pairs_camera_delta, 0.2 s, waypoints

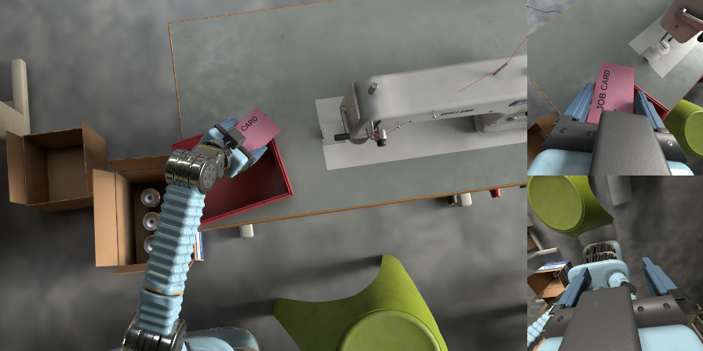R 208 773 887, 0 18 98, 14 97 -18, 94. L -39 -80 1082, 40 -33 86, 73 68 -8, 76. Camera 1962, 0 -18 -98

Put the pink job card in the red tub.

R: position x=-1 y=+1 z=+0 rotation rx=+0.1 ry=+0.1 rz=+0.0 | L: position x=-53 y=+52 z=+15 rotation rx=-5.7 ry=-0.2 rz=+12.9 grip=-1
